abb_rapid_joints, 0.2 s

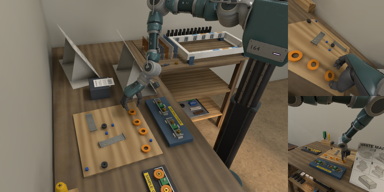R joints 42 87 -98 111 3 -41 112, 352 -436 60, -1 1 -100, 87 -49 -1, 46, tips 15 16 125, 24 77 126, 7 77 125, -10 40 66, -22 39 59. Torso joints 883. Base. Camera 968 119 754, -63 -49 -60, -64 77 4
MoveAbsJ [42.4,87.3,-97.5,110.8,3.0,-40.8,112.0], vmax, fine, tool0;
g_MoveTo 45.8;
Set_thumb [15.0,16.5,124.7];
Set_index [23.9,77.1,125.8];
Set_middle [6.6,77.4,125.2];
Set_ring [-9.7,39.9,66.0];
Set_little [-21.6,39.0,59.2];
Set_torso [883.0];
Set_base [0.0,0.0,0.0];

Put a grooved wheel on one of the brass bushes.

MoveAbsJ [41.8,86.3,-97.7,109.7,2.0,-40.6,113.1], vmax, fine, tool0;
g_MoveTo 46.0;
Set_thumb [15.1,16.2,124.7];
Set_index [23.9,76.4,125.7];
Set_middle [6.5,77.5,125.1];
Set_ring [-9.7,39.8,66.0];
Set_little [-21.3,39.1,58.8];
